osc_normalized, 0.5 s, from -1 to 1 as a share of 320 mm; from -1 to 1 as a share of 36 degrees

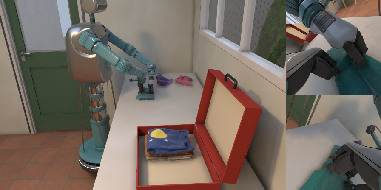R 376 -1 20, 1 0 -100, 0 100 0, 5, tips 17 38 123, 22 58 125, 4 59 124. L 459 -6 19, 0 -1 -100, 0 100 -1, 5, tips 17 -39 123, 20 -58 125, 4 -58 124. Base. Camera 441 -1841 749, -2 92 -38, 100 1 -5

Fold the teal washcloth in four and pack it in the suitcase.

[0.000, 0.002, 0.092, 0.000, 0.000, 0.000, 1.00, -0.002, 0.005, 0.001, 0.000, 0.000, 0.000, -0.001, -0.003, 0.000, -0.001, 0.000, 0.095, 0.000, 0.000, 0.000, 1.00, 0.000, 0.000, 0.000, 0.000, 0.000, 0.000, 0.000, 0.000, 0.000, 0.000, 0.000, 0.000]
